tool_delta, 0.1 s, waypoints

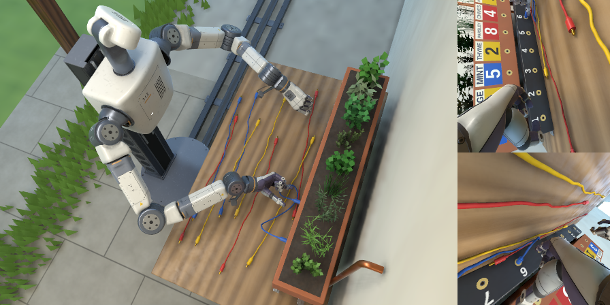R 84 1351 445, 87 16 -48, 33 54 77, 70, tips 15 -12 123, 16 102 125, 6 43 74, -10 41 66, -21 39 60. L 200 1332 838, 71 67 22, -29 0 96, 16, tips 17 -25 107, 17 -69 108, 6 -43 74, -10 -40 66, -21 -39 60. Base. Camera 1422, -9 90 42, 99 10 0

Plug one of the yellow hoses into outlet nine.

R495493499503503503483t500512502i499488501m500500500r500500500l500500500 L501498500499500499522t498516510i498479513m500500500r499499499l500500500 B500500500
